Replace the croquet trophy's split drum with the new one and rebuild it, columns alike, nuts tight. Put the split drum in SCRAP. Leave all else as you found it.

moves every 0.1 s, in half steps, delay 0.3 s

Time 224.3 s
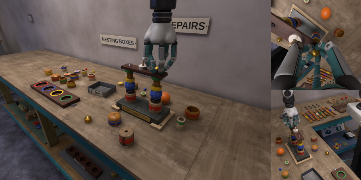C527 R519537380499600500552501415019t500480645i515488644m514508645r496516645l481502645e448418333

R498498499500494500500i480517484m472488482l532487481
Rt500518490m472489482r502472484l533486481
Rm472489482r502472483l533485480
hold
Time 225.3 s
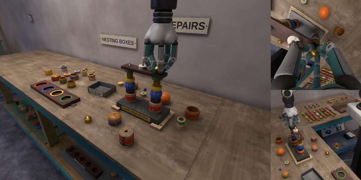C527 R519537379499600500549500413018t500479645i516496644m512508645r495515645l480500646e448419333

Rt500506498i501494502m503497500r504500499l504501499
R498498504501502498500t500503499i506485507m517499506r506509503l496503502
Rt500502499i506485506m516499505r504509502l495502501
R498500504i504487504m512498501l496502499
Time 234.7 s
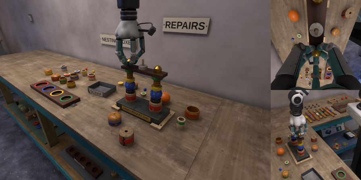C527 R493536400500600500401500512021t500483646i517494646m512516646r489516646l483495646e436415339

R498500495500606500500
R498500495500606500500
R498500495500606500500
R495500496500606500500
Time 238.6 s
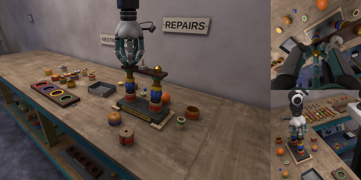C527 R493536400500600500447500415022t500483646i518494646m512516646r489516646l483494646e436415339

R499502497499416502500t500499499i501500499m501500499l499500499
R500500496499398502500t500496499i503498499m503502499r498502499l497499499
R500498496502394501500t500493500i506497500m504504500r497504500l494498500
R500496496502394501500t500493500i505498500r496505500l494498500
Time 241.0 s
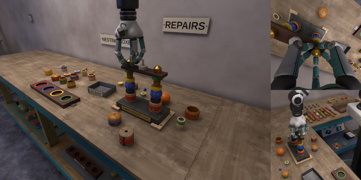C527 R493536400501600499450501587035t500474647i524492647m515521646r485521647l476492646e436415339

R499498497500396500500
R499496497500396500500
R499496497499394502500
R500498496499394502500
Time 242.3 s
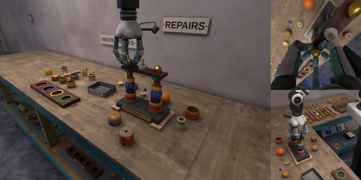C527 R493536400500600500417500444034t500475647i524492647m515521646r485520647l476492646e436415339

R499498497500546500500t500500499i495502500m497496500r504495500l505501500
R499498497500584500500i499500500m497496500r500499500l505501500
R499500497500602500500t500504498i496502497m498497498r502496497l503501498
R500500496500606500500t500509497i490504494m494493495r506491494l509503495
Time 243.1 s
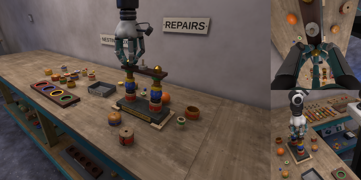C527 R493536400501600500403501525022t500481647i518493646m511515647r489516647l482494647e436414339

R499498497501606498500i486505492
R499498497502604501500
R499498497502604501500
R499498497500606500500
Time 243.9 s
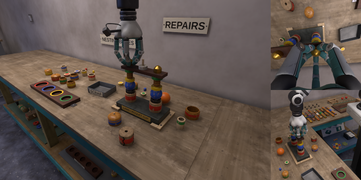C527 R493536400501600499526501596021t500481646i518494646m511515646r489515647l482495646e436415339

R499498497501606498500
R499498497501606498500
R499498497502606501500
R499498497502606501500
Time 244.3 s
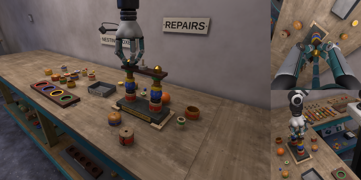C527 R493536400500600499587501549021t500481646i518494646m511515646r489515647l482495646e436415339

R499498497500604500500
R499498497501604498500
R499498497501606498500
R499498497500606500500
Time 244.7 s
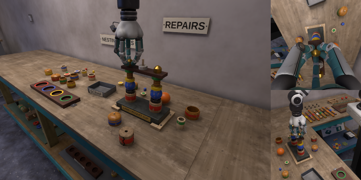C527 R493536400500600499596500472021t500482646i518494646m511515646r489515647l482495646e436415339

R499498497500606500500
R499498497500606500500
R499498497501606498500
R499498497501606498500
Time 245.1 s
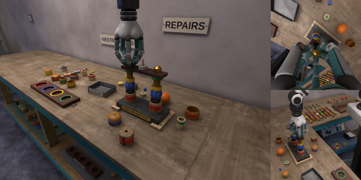C527 R493536400499600499548500412021t500482646i518494646m511515646r489515647l482495646e436415339

R499498497500604500500
R499498497502578501500
R499498497500536500500
hold
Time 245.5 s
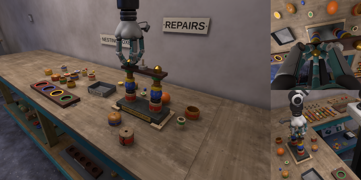C527 R493536400500600500471500404021t500482646i518494646m511515646r489515647l482495646e436415339

R499498497500500500500
Rt500510495i487505493m492488492l514503492
Rt500505498i494502497m496494497r504493496l507501497
R499498497500498500500t500499500i499500500m500500501r500500501l500501500
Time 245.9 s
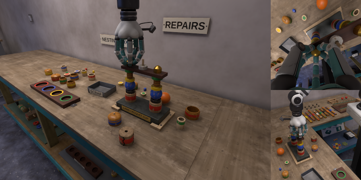C527 R493537400500600500447500415021t500482646i518494646m511515646r489515647l482495646e436415339

Ri501500500m500501500r500501500l499500500
R499498497500498500500r500501500
R499498497500470500500t500500499i500500499m500501499r499501499l499500499
R500498496500428500500t500499499i501500499m501501499l499500499
R500498496500402500500t500495500i504498500m503503500r497503500l496499500
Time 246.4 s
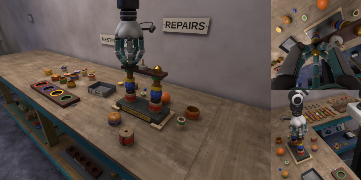C527 R493536400500600500448500415024t500480647i519494647m512516647r489517647l481494647e436415339

R499498497500396500500t500495500i504498500m503503500r498503500
R499498497502394501500t500497500m502502500
R502498496502394501500t500499500i501500500r499502500l498499500
R502498496500394500500r499501500
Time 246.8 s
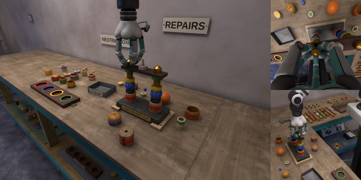C527 R493536400500600500491500400028t500478646i521493646m513518646r488518647l479494646e436415339

R499498497500394500500
R499498497500394500500
R499498497500394500500m500501500
R499498497500394500500
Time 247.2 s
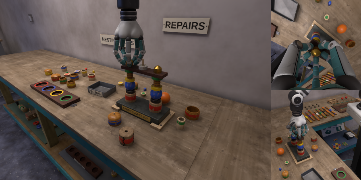C527 R493536400500600500564500424034t500475646i524492646m515520646r486520647l476493646e436415339

R499498497500396500500
R502498496500396500500
R502498496500394500500
R500498496500394500500
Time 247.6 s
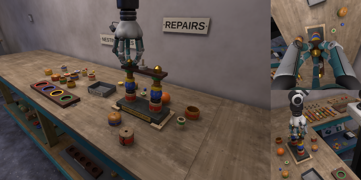C527 R493536400500600500600500493035t500475646i524492646m515520646r485521647l476493646e436415339

R499498497498394499500
R499498497498394499500
R499500497499394502500
R500498496499394502500
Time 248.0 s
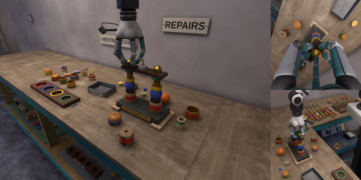C527 R493536400500600500575500566035t500475646i524492646m515521646r485521647l476493646e436415339

R502498496500394500500
R499498497500394500500
R499498497500394500500
R499498497500396500500
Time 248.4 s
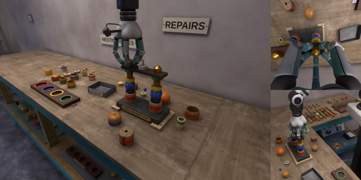C527 R493536400500600499505501600035t500475646i524492646m515521646r485521647l476493646e436415339

R500498496500396500500
R500498496500394500500
R501498498500394500500
R501498498500394500500
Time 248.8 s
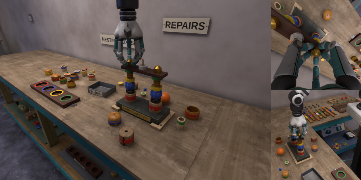C527 R493536400501600500433501574035t500475646i524492646m515521646r485521647l476493646e436415339

R499498497500394500500
R500498496500394500500
R499498497500408500500
R499498497499448502500
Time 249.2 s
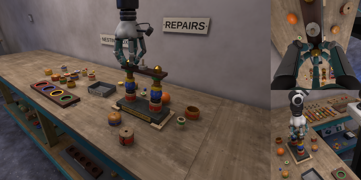C527 R493536400501600500400501503035t500475646i524492646m515521646r485521647l476493646e436415339

hold
R502498496502498501500
hold
R499498497
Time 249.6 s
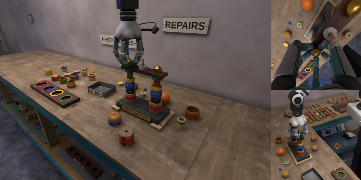C527 R493536400500600500417500444035t500475646i524492646m515521646r485521647l476493646e436415339

Rt500502500i498500500m499498500r501498499l501500500
R499498497500502500500t500504500i496501500m498496500r503495499l504501500
R500498496500504500500t500504500r503496500
R500498496500506500500t500504500i496502500m497496500r502497500l504501500
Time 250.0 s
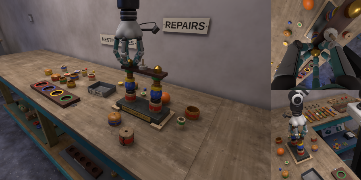C527 R493536400500600500417500444035t500475646i524492646m515521646r485521647l476493646e436415339

R499498497500518500500t500504500i496502500m497496500r502497500l504501500
R499498497500554500500t500502500i496502500r503496500l504501500
R499498497500588500500t500499500i500500499m499500500l504501500
R499500497501604498500t500503499i496501498m497497498r501498498l502501499
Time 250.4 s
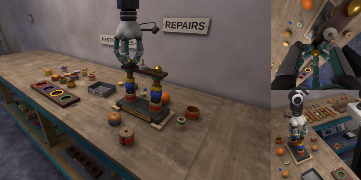C527 R493536400500600500416500446026t500479646i520493646m513517646r488517646l479494646e436415339

R499500497501606498500t500507497i491503495m494493495r504493495l508502496
R500498496500606500500t500511494i485506492m491488492r507489492l513503492
R502498496500606500500t500512494i485506492m491487492r508488492l515504492
R500498496500606500500
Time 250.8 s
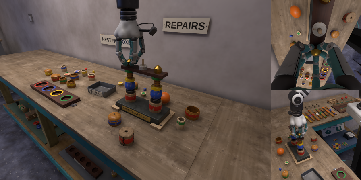C527 R493536400501600500400501499024t500479647i520493647m512516647r489516647l481494647e436414339

R499498497502606501500t500510495
R499498497502606501500l514503492
R500498496500604500500
R500498496500604500500
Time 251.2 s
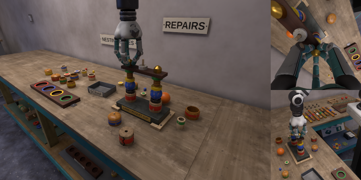C527 R493537400501600500430501571021t500481646i518494646m511515646r489515646l482495646e436415339

R499498497500606500500
R499498497500606500500
R500498496500606500500
R500498496500606500500
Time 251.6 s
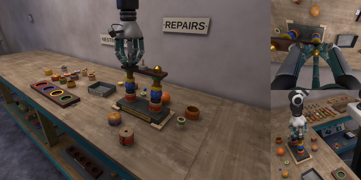C527 R493537400501600500501500600021t500481646i518494646m511515646r489515646l482495646e436415339

R499498497500606500500
R499498497501606498500
R499498497501606498500
R499498497502604501500
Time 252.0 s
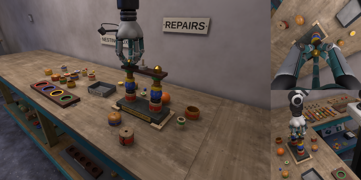C527 R493537400500600499572501569021t500481646i518494646m511515646r490515646l482495646e436415339

R499498497502604501500
R499498497500606500500
R499498497500606500500
R499498497501606498500r507487492
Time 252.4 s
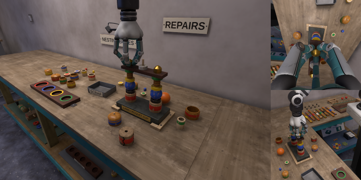C527 R493537400500600499600500498021t500481646i518494646m511515646r489515646l482495646e436415339

R499498497501606498500
R499498497500606500500
R499498497500606500500
R499498497500606500500
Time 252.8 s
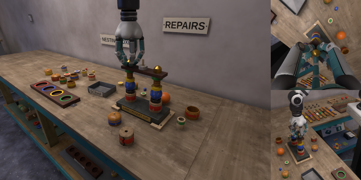C527 R493537400500600500568500427021t500481646i518494646m511515646r489515646l482495646e436415339

R499498497500606500500
R499498497500602500500
R499498497501570498500
R499498497501528498500
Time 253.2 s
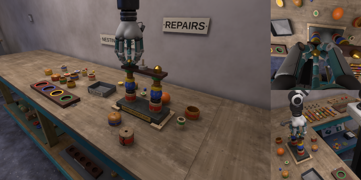C527 R493537400500600500496500400021t500481646i518494646m511515646r489515646l482495646e436415339

Rt500507497i491505495m495491495r505491495l511501495
Rl510501495
Rt500506497i492504496m496492496r504493496l509501496
Rt500503498i496502498m498497498r502497498l504501498
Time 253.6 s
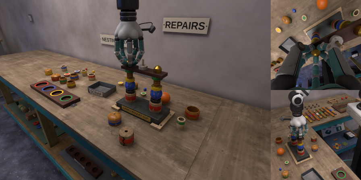C527 R493537400500600500447500415021t500481646i518494646m511515646r489515646l482495646e436415339

Rt500500499i499500500m499500500r500501500l500501500
R499498497502498501500i500499500m500501500l499500500
R499498497502494501500t500499500i501500500r499500500
R499498497500462500500t500499500i501500499m501500499r499500499l499499499
R499498497500422500500t500498500i502499499m501501499r498501499l498499499
R501498498500400500500t500496500i503498499m503503499r498503500l496499500
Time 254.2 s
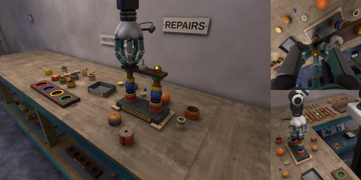C527 R493537400500600500448500415024t500479646i519494647m512516647r489517646l481494646e436415339

R502498496500394500500t500497500i503498500l497499500
R500498496500394500500m502502500
R500498496500394500500r499502500l499500500
R499498497500394500500
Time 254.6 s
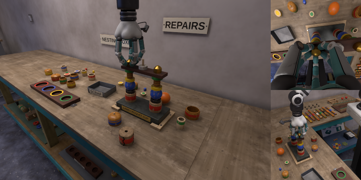C527 R493537400500600500494500400029t500477646i522493646m513518646r487517646l479493646e436415339

R499498497500394500500m500501501r499501501l499499501
R499498497500394500500
R501498498500396500500
R501498498500396500500t500499500
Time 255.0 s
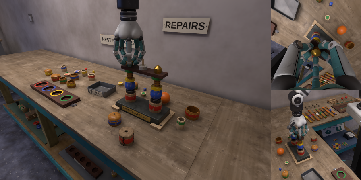C527 R493537400500600500568500426033t500475646i524492646m515520646r486520646l477493646e436415339

R500498496500394500500
R500498496500394500500
R499498497500394500500
R499498497500394500500
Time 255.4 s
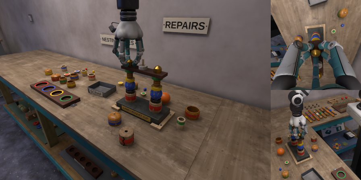C527 R493537400500600500600500496034t500475646i524492646m515521647r485520647l476492647e436415339

R499498497498394499500
R502498496498394499500
R502498496500394500500
R500498496500394500500
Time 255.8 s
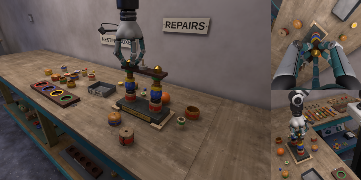C527 R493537400500600500572500569035t500474646i524492646m515521647r485520647l476492647e436415339

R499498497500396500500
R499498497500396500500
R499498497500394500500
R499498497500394500500
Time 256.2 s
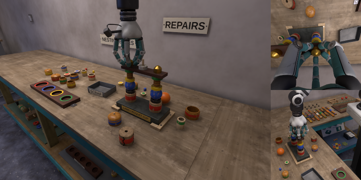C527 R493537400501600500501500600035t500474646i524492646m515521647r485520647l476492647e436415339

R499498497500394500500
R500498496500394500500
R500498496500394500500
R499498497500394500500
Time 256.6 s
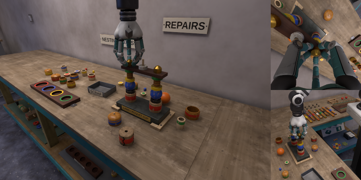C527 R493537400501600500430500571035t500474646i524492646m515521647r485520647l476492647e436415339

R501498498500394500500
R501498498500394500500
R500498496500414500500
R500498496500456500500
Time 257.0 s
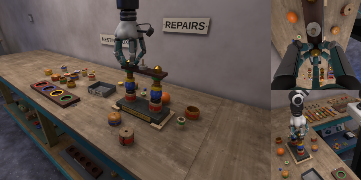C527 R493537400500600500400500499035t500474646i524492646m515521647r485520647l476492647e436415339

R499498497
hold
hold
R500498496500502500500t500502501i498501501m498497500r503497500l503501500
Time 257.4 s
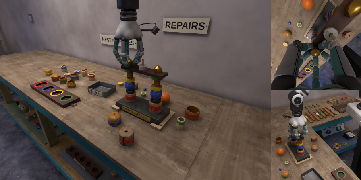C527 R493537400500600500417500444035t500474646i524492646m515521647r485520647l476492647e436415339

R500498496500504500500t500504501i496502501m497495500r504495500l505502500
R499498497500506500500t500505500
R501498498500512500500t500506500i494502500m497495500r504495500l505502500
R501498498500546500500t500506500i494502500m497495500r504495500l505502500
